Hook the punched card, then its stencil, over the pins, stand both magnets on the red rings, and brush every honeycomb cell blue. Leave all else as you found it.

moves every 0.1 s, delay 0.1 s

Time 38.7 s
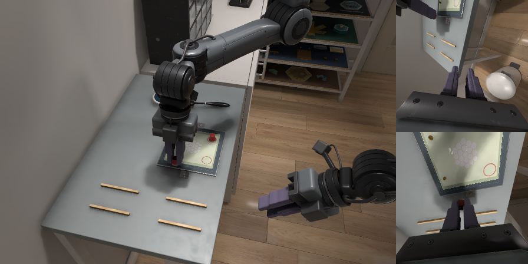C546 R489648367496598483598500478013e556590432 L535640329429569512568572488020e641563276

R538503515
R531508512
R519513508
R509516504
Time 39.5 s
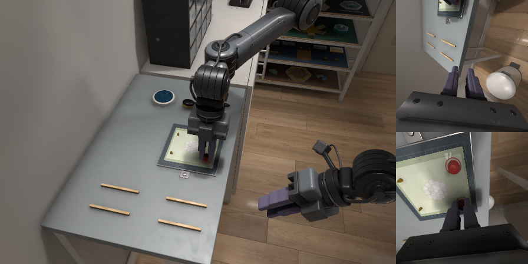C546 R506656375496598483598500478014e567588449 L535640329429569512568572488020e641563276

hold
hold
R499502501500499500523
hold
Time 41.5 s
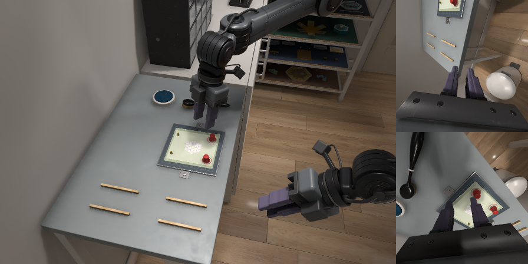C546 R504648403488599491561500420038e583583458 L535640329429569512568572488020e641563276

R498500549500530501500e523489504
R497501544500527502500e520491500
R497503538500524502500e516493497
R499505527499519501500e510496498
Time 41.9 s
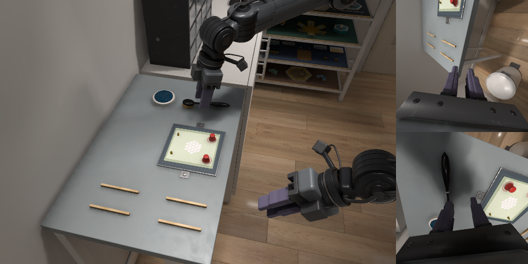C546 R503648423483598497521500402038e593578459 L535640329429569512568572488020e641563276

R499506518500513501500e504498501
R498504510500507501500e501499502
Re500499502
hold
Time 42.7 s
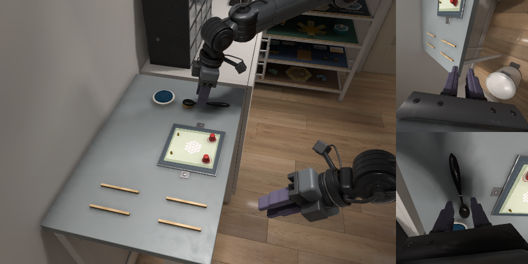C546 R502652430481598499504500400038e595577459 L535640329429569512568572488020e641563276

R499516500
R500510500
hold
hold
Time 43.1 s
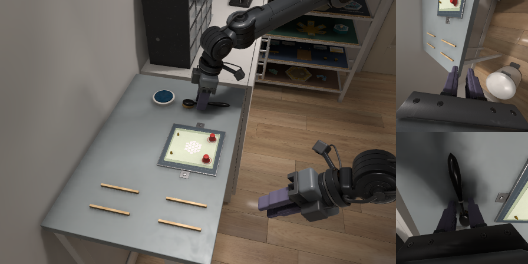C546 R502658430481598499505500400028e593578461 L535640329429569512568572488020e641563276

hold
hold
hold
R500500500500500500472
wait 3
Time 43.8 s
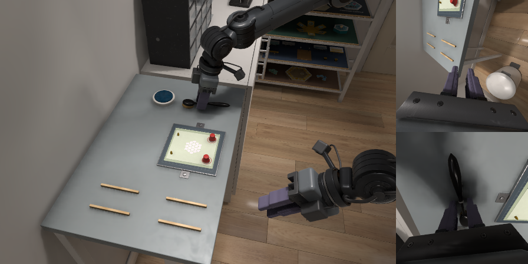C546 R502658430481598499505500400016e593578461 L535640329429569512568572488020e641563276

hold
hold
R500495500
R500488500
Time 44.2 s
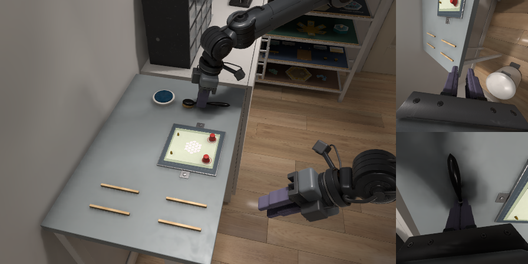C546 R502658430481598499505500400005e593578461 L535640329429569512568572488020e641563276

R496483501500500499500
R488482504500500497500
R479485509500500494500
R470489514501499492500
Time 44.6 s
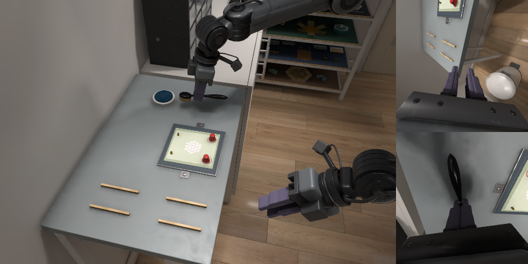C546 R498651431484599499505500400005e594579454 L536640329429569512568572488020e641563276

R467493516501499491500
R468495516501499491500
R476500512501499493500
R485508508501499496500
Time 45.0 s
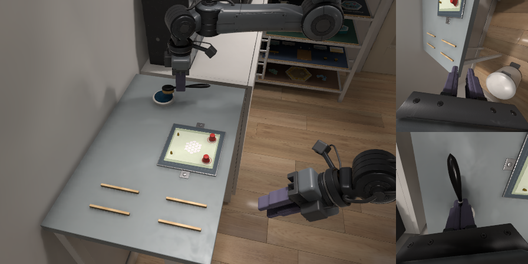C546 R486648437496600500507500400005e577587434 L535640329429569512568572488020e641563276

R493513505
R498512501
R500508499500500500500
hold
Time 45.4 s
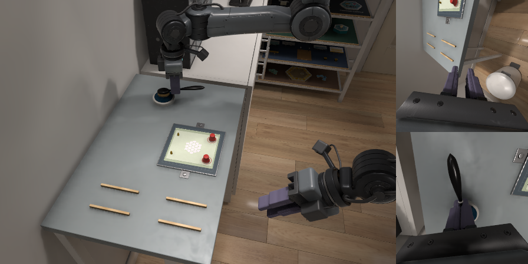C546 R482653439500600500508501400005e571589436 L535640329429569512568572488020e641563276

R501497500
R501487498499498500500
R503483491500493500500
R507488481500485500500
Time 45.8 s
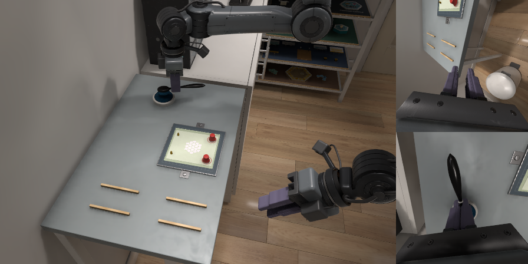C546 R482649438499600500510500401005e571589434 L535640329429569512568572488020e641563276

R511494473500477500500
R513497466500472500500
R514498463500470499500
R514498462500469499500
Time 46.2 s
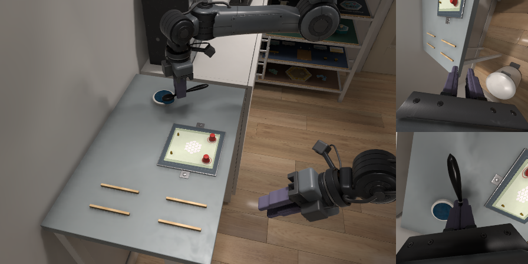C546 R487647425499600501545501411005e575588434 L535640329429569512568572488020e641563276

R514499461499469500500
R515499462499469500500
R515499463500469500500
R514498465500471500500
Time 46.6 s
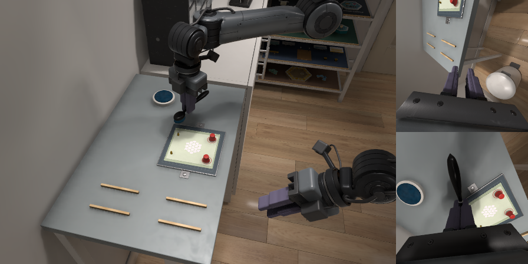C546 R494646409499600500582501442005e576588437 L535640329429569512568572488020e641563276

R511502470500475499500
R508509476499481499500
R505515485499489500500
R502520494500495500500
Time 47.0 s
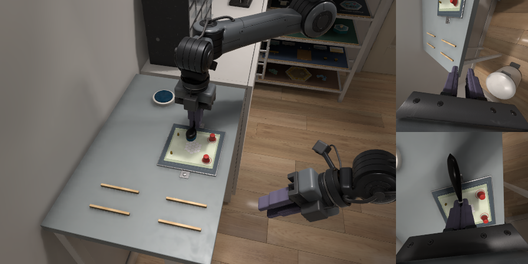C546 R499648396500600500596500473005e573588439 L535640329429569512568572488020e641563276

R501520499
R500514501
R500507501
hold
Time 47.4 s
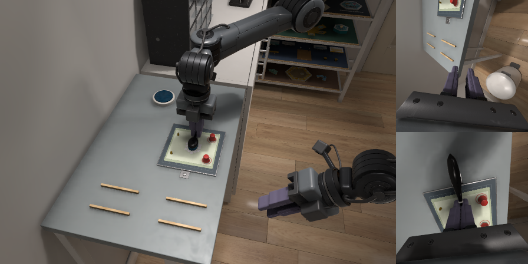C546 R499655396500600500597500476005e567589447 L535640329429569512568572488020e641563276

R500502500
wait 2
R502502496
R505502492
R508502495
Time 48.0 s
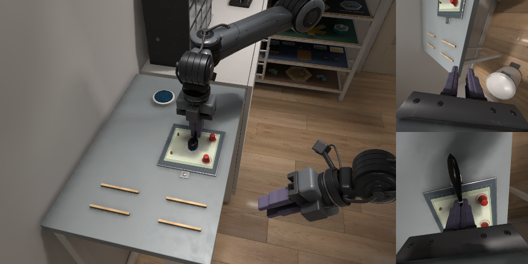C546 R500655395500600500597500476005e567589447 L535640329429569512568572488020e641563276

R510502500
R508502506
R504502510
R499502512
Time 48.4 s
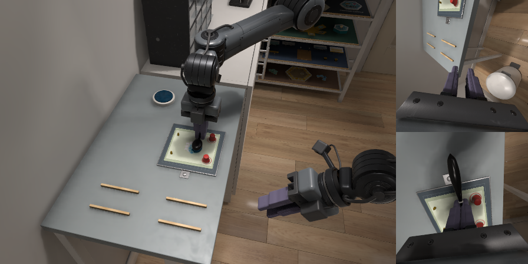C546 R502655394499600500597500476005e568588449 L535640329429569512568572488020e641563276

R495503511
R492503508
R490502506
R489502502
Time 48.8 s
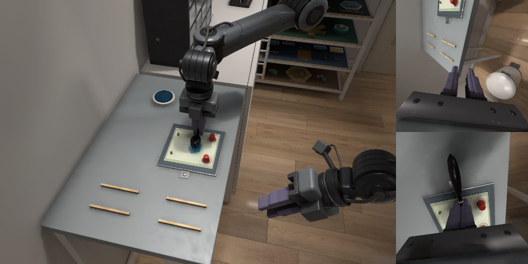C546 R501655398500600499597500476005e570588448 L535640329429569512568572488020e641563276

R489502498
R492502494
R495502491
R501503491
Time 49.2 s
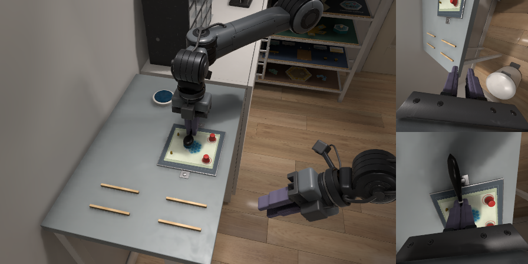C546 R496655397500600500597500476005e566589445 L535640329429569512568572488020e641563276

R505503491
R509503492
R511503495
R513503498
